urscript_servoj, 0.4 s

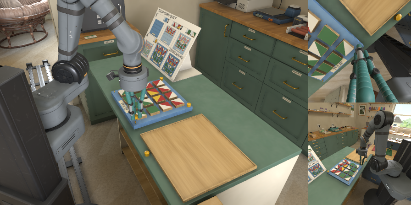R joints 3 74 5 139 -11 41 -43, 268 -227 67, 0 0 -100, -70 -71 0, 17. Torso joints 732. Base. Camera -411 -568 671, 76 29 -58, 36 -93 0
servoj([0.0467, 1.2919, 0.0943, 2.4292, -0.1881, 0.7175, -0.7452])
rq_move(222)
set_torso([0.732])
set_base([0.000, 0.000, 0.0000])

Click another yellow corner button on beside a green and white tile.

servoj([-0.0739, 1.4250, 0.2044, 2.3975, -0.1596, 0.6262, -0.7364])
rq_move(237)
set_base([0.000, 0.000, -0.0001])
